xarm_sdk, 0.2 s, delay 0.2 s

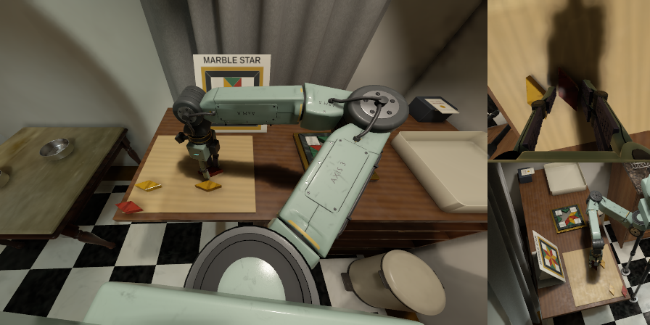R 554 160 839, 0 0 -100, 98 -19 0, 44. Base. Camera 231 7 1303, 61 6 -79, 10 -100 0
arm.set_servo_cartesian([553.9, 160.2, 839.3, 179.9, 0.1, 79.0])
arm.set_gripper_position(312)
base.move(0.0, 0.0, 0.0)

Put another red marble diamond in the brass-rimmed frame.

arm.set_servo_cartesian([554.0, 160.1, 839.4, 179.9, 0.1, 79.0])
arm.set_gripper_position(0)
base.move(-0.1, 0.0, 0.0)
